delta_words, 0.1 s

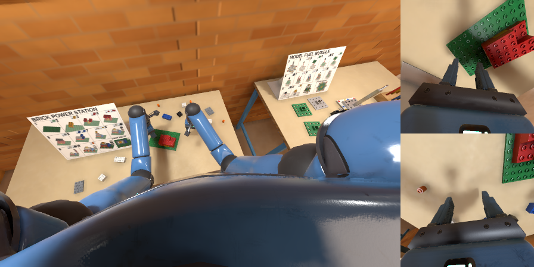R -38 765 387, 0 100 0, -98 0 17, 67. L -306 762 370, 0 100 0, 60 0 -80, 40. Base. Camera 1571, 0 90 43, 100 0 0

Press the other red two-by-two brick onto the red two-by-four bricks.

R right 0 L right 0 tipaway 0 B500510491
